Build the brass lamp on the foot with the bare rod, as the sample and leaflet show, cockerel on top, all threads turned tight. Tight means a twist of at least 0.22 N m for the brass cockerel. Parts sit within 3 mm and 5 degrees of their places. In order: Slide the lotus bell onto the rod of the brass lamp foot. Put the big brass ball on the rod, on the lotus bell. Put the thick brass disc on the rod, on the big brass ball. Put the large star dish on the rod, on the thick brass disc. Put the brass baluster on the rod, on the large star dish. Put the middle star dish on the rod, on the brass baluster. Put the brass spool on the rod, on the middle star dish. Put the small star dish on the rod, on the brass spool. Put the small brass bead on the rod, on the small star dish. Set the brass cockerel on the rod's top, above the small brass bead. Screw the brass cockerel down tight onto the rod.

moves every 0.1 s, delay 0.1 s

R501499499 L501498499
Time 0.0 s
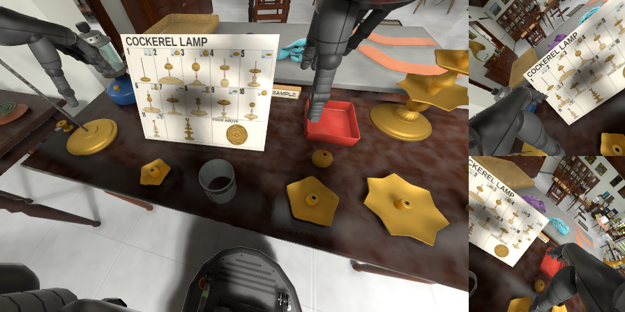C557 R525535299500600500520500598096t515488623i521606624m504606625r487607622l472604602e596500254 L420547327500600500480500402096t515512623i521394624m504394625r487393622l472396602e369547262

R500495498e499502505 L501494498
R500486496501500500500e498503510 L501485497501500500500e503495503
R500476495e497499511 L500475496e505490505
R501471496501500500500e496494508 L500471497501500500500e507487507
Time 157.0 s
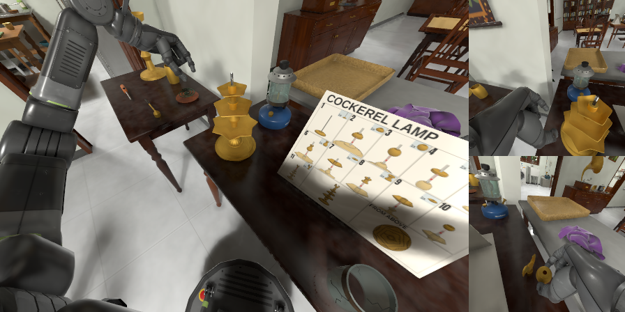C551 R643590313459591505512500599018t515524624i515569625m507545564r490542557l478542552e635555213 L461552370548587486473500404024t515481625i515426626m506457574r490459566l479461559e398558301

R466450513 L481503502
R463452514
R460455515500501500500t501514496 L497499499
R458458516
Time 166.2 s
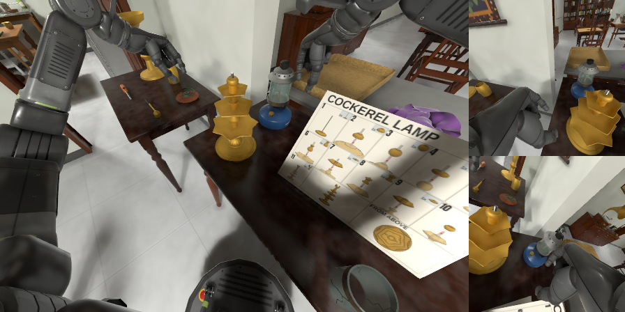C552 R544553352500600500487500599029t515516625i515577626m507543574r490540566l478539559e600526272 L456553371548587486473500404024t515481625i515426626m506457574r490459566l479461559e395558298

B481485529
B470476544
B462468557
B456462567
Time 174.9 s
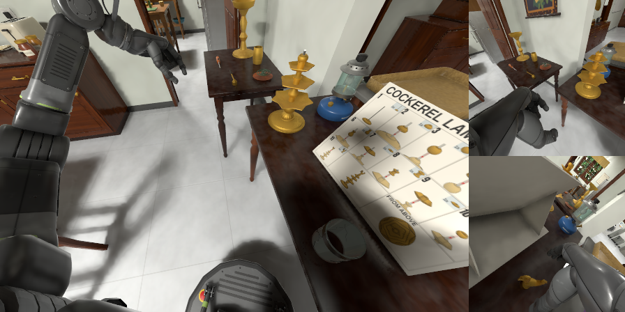C551 R659599306500600500446500584096t515490623i521604625m504606625r488606622l472604602e634555223 L456554371548587486473500404024t515481625i515426626m506457574r490459566l479461559e395559299

R500506495500489500500t500514500i500488500m500488500r500488500l501490505
R499508496500489500500t500506500i500490500m500488500r500488500l500491504
R500511496500491500500t500505500i500496500m500490500r500490500l500492503
R500515497500494500500i501497500m500495500r500495500l500497501
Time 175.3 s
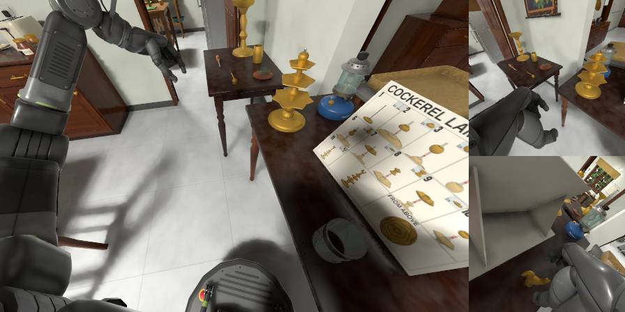C551 R659601304500600500435500576067t515507624i520587625m504591625r488591622l473593608e634555226 L455553371548587486473500404024t515481625i515426626m506457574r490459566l479461559e395558298

R499518499t500504500i501500500m500501500r500497500l500496500
R499521499t500507500i500497500m500501500l500498500
R499520499t500499500i500499500m500498500
R499519499t500498500
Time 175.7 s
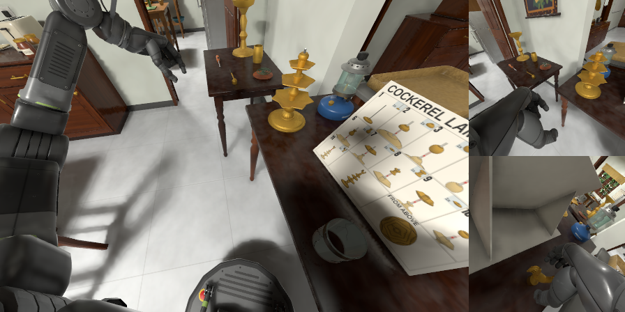C551 R660608304499600500431500572060t515511624i521585626m504588625r488585622l473587609e633557228 L456553371548587486473500404024t515481625i515426626m506457574r490459566l479461559e395558298

R499517499i500501500
R499510499
hold
R499499500
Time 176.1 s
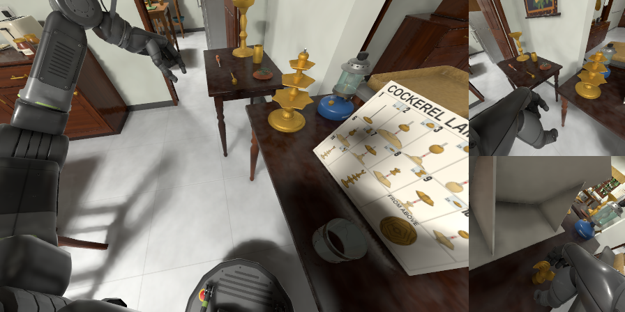C551 R659615304499600500431500572060t515510624i521584626m504585625r488585622l473587609e633560228 L455553371548587486473500404024t515481625i515426626m506457574r490459566l479461559e395558298

hold
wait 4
Rt500505500i500495500m500495500r500495500l500495500
hold
Rt500505500i500495500m500495500r500495500l500495500
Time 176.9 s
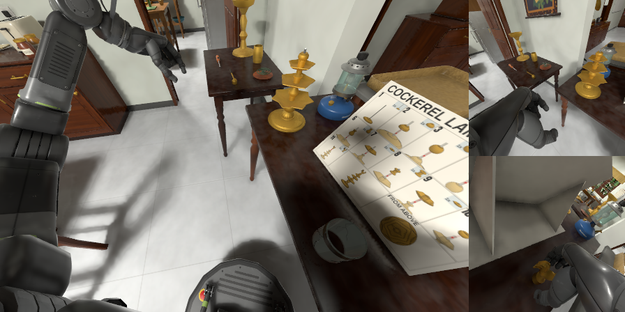C551 R660616304500600500431500573055t515512624i521582626m504582625r488582622l473584609e633560228 L455553371548587486473500404024t515481625i515426626m506457574r490459566l479461559e395558298

Rt500504500i500495500m500495500r500495500l500495500
Rt500504500i500495500m500495500r500495500l500495500
Rt500504500i500495500m500495500r500495500l500495500
Rt500504500i500494500m500495500r500495500l500495500
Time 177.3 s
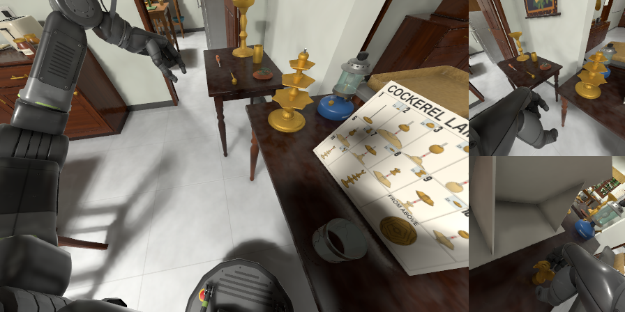C551 R660615304500600500431500573044t515517624i521576626m504576625r488576622l472578609e633560228 L455553371548587486473500404024t515481625i515426626m506457574r490459566l479461559e395558298

Rt500504500i500494500m500495500r500495500l500495500
Rt500504500i500494500m500495500r500495500l500495500
Rt500504500i500494500m500495500r500495500l500495500
Rt500504500i500494500m500495500r500495500l500495500
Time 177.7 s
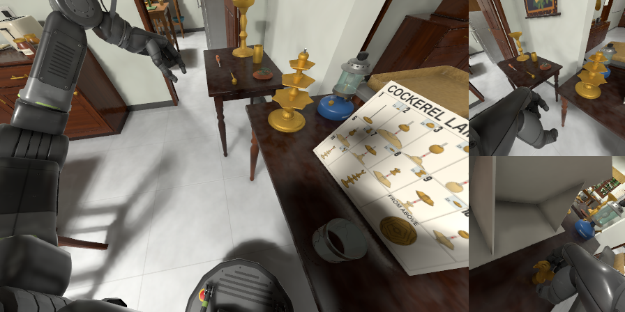C551 R660615304500600500431500573032t515522624i521568626m504570625r488570622l472571609e633560228 L455553371548587486473500404024t515481625i515426626m506457574r490459566l479461559e395558298

Rt500504500i500494500m500495500r500495500l500495500
Rt500504500i500494500m500495500r500495500l500495500
Rt500504500i500494500m500495500r500495500l500495500
Rt500505500i500494500m500495500r500495500l500495500
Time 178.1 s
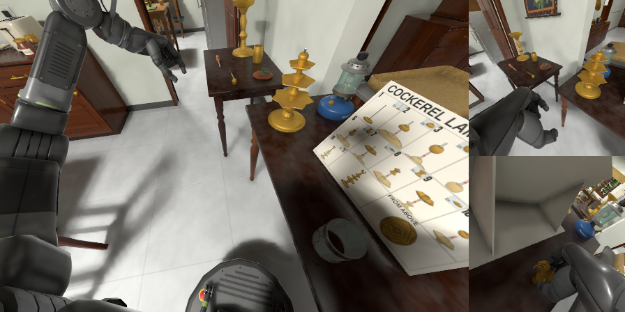C551 R660615304500600500431500573021t515526624i521561626m504563625r488564622l472565609e633560228 L455553371548587486473500404024t515481625i515426626m506457574r490459566l479461559e395558298

Rt500505500i500498500m500495500r500495500l500495500
Rt500505500i500499499m500495500r500495500l500495500
Rt500505500m500495500r500495500l500494500
Rt500505500m500500499r500495500l501494500
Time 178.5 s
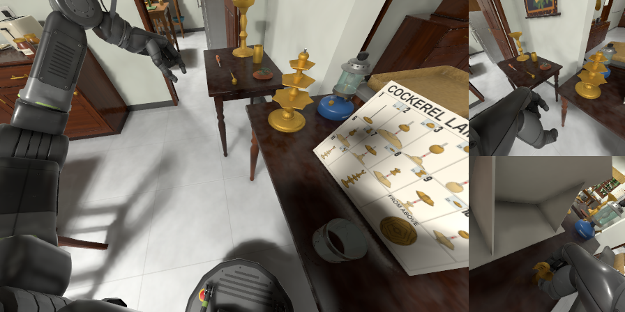C551 R659615304500600500431500572012t515532624i521558626m504559626r488557622l472559609e633560228 L456553371548587486473500404024t515481625i515426626m506457574r490459566l479461559e395558298

Rt500503499i500497499m500498499r500496500l501496500
Rt500510497i499493498m500496498
Rt501516494i499489496m500492497
Rt501518493i499489496
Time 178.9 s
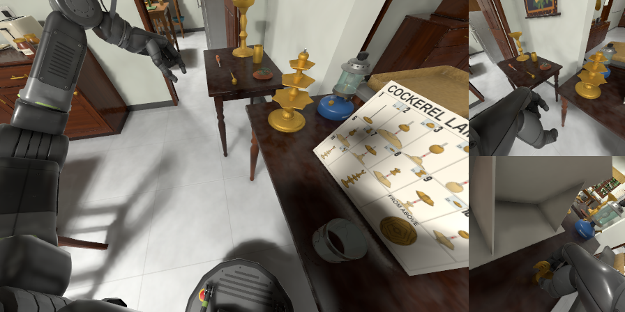C551 R660616304500600500431500573010t515534624i521558625m504559626r488553622l473554609e633560228 L455553371548587486473500404024t515481625i515426626m506457574r490459566l479461559e395558298

Rt502518493i500489496m500492497r500499500
hold
Rt501517494
Ri499489496
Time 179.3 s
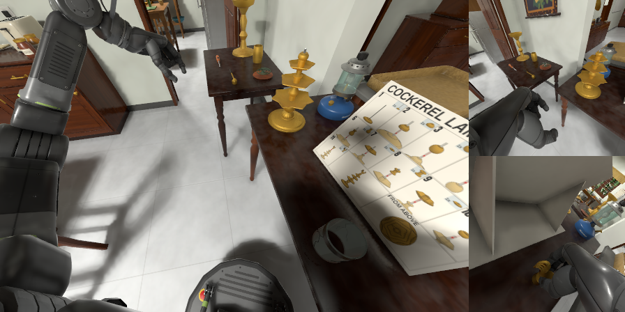C551 R659616304499600500431500573008t516535624i521557625m504558626r488552622l473554609e633560228 L455553371548587486473500404024t515481625i515426626m506457574r490459566l479461559e395558298

hold
hold
R499497499
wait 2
R499488499t500515495i499490497m501493497
R499479499
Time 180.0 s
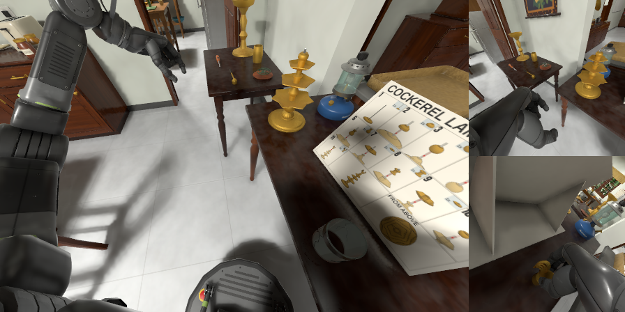C551 R659616304499600500431500572008t516535624i521557625m504558626r488552622l473554609e633560228 L455553371548587486473500404024t515481625i515426626m506457574r490459566l479461559e395558298

R499468500t500513496i499491497
R498463499
R499464499t501516494i499490496
R499471499t501519493i499489496
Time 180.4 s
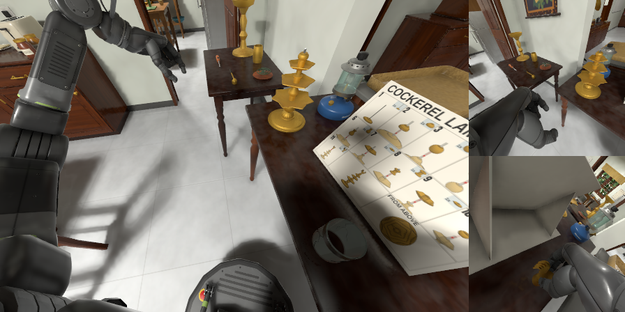C551 R659604304500600500431500572008t515534624i521557625m504558626r488552622l473554609e633557227 L455553371548587486473500404024t515481625i515426626m506457574r490459566l479461559e395558298

R499483499
hold
Rt501518494
hold
hold
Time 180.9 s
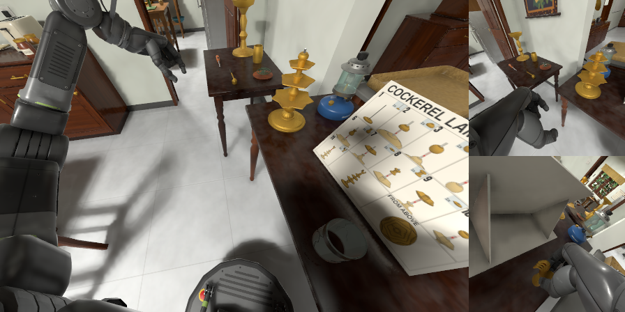C551 R660599304499600500431500572008t515535624i520557626m504558626r488552622l473554609e633555227 L455553371548587486473500404024t515481625i515426626m506457574r490459566l479461559e395558298

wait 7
R498486500e499492501
R496473500
R494457501
R491451501
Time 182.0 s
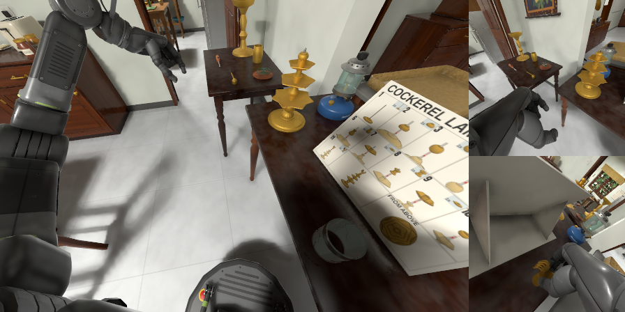C551 R659595304499600500431500573008t515535624i520557626m504558626r488552622l473554609e633553227 L455553371548587486473500404024t515481625i515426626m506457574r490459566l479461559e395558298

R488445502500499499500
R485442502500498500500
R481442503500498500500
R478444503500498500500
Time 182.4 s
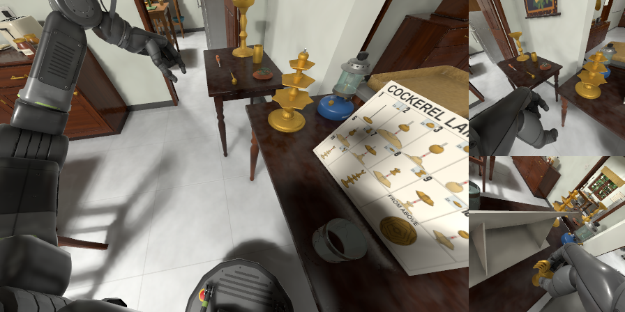C551 R655575305500600500430500572008t515535624i520557626m504558626r488552622l473554609e633547229 L455553371548587486473500404024t515481625i515426626m506457574r490459566l479461559e395558298

R473446503500497500500e495478510
R469448503500496500500
R463452503500496500500
R459457503500496500500
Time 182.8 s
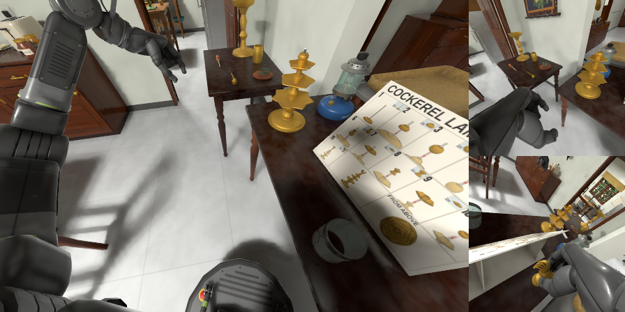C551 R646555306500600500428500569008t515535624i520557626m504558626r488552622l473554609e631539233 L455553371548587486473500404024t515481625i515426626m506457574r490459566l479461559e395558298

R454464503500495500500
R450469504500494500500
R446477504500493500500e496492506
R443482504500492500500e496493507
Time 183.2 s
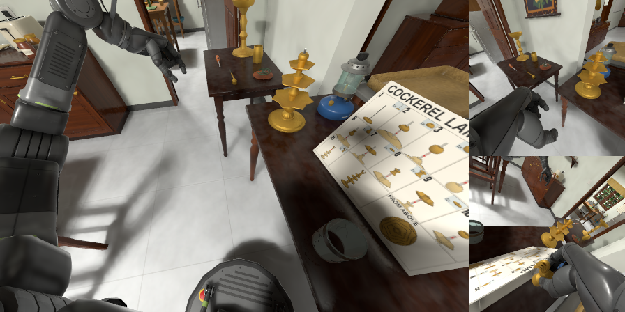C551 R629541308500600500423500564008t515535624i520557626m504558626r488552622l473554609e629535235 L455553371548587486473500404024t515481625i515426626m506457574r490459566l479461559e395558298

R442488503500491500500t500517494m500492496e496496506
R441493503500490501500e495497512
R442498504500488501500e494499514
R442501504500486501500e493499517
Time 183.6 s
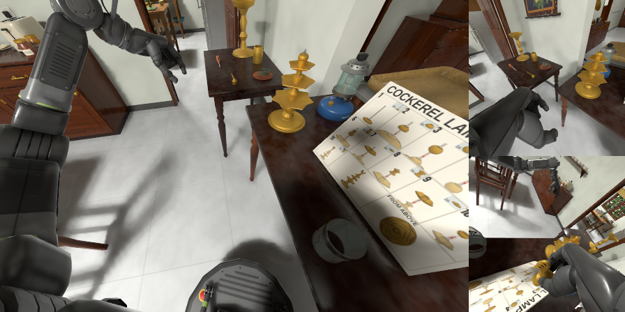C551 R607536310500600500416500555008t515535624i520557626m504558626r488552622l473554609e628533238 L455553371548587486473500404024t515481625i515426626m506457574r490459566l479461559e395558298

R442502504501485500500e492499518
R442504502500484500500e490499520
R442507503500483500500e487499525
R443507504500482501500e485499528
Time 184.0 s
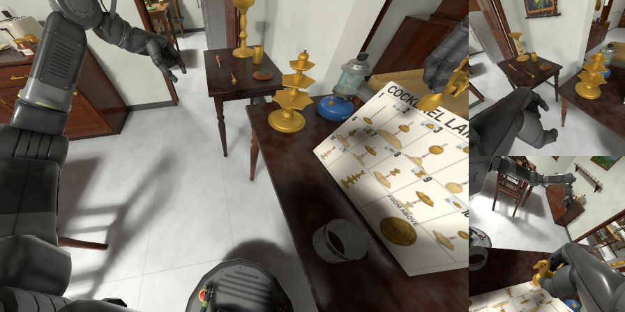C551 R584538311501600500407500537008t515535624i520557626m504558626r488552622l473554609e625533245 L456553371548587486473500404024t515481625i515426626m506457574r490459566l479461559e395558298

R443507504500482501500e482498529
R443506503500483501500e479498531
R442504503500483500500e476497531
R444502503500484500500e473496531
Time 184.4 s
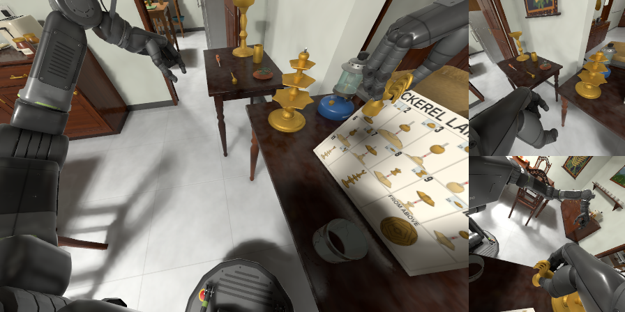C552 R565541313500600500401500517008t515535624i520557626m504558626r488552622l473554609e618531255 L456553371548587486473500404024t515481625i515426626m506457574r490459566l479461559e395558298

R448500503500487500500e472495529
R452498503500489501500e473495525
R463495502501492501500
R473493501501494500500
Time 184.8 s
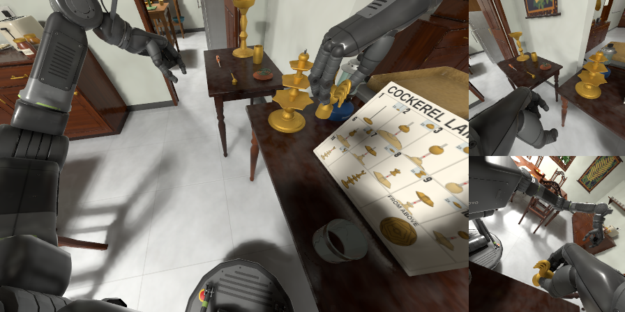C551 R543543315501600500400501496008t515535624i520557626m504558626r488552622l473554609e608530267 L456554371548587486473500404024t515481625i515426626m506457574r490459566l479461559e395558298

R486494499
hold
hold
R502498499500500501500
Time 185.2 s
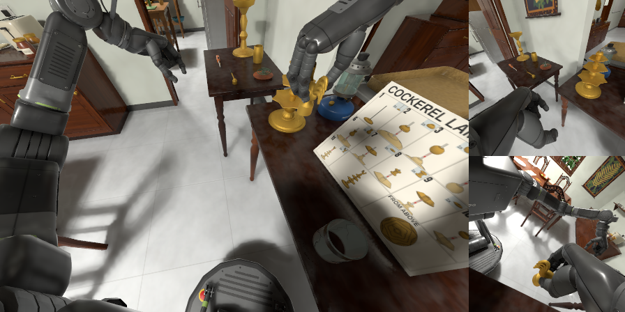C551 R534541315501600500401501489008t515535624i520557626m504558626r488552622l473554609e603528271 L456554371548587486473500404024t515481625i515426626m506457574r490459566l479461559e395558298

hold
B501501499
B503506494
B507513487
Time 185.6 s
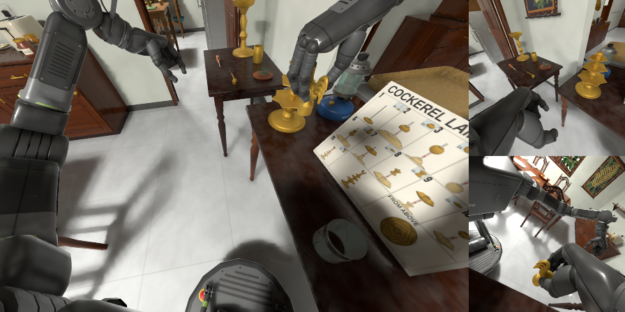C551 R534541316500600500401500489008t515535624i520557626m504558626r488552622l473554609e603528271 L456553371548587486473500404024t515481625i515426626m506457574r490459566l479461559e395558298

B512520480
B517527474
B520533468
B524539462
